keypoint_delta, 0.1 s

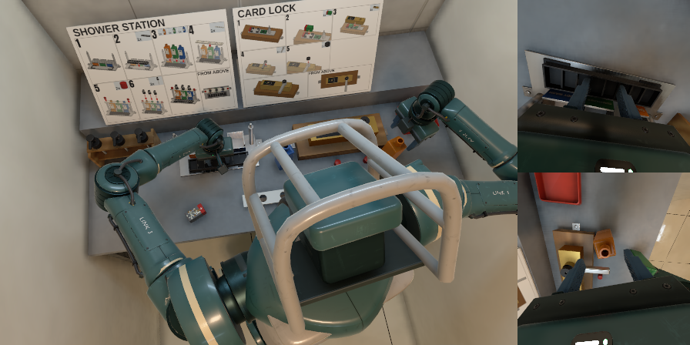R 418 921 454, 2 100 1, 45 0 -89, 70. L -132 1063 434, 1 100 1, -99 1 -15, 48. Base. Camera 1089, 0 94 35, 100 0 0

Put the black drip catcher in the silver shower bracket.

R500500500 L500502500518500503482500498
